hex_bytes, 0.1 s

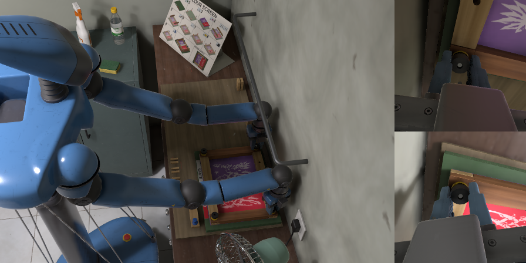R 287 1470 823, 0 100 0, -86 0 -52, 25. L 250 1470 1126, 0 100 0, -98 0 -19, 25. Base. Camera 1547, 0 77 63, 100 0 0

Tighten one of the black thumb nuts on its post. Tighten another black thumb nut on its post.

8008008007F67FCA93D1980080180080B7FAAA2D19800800800
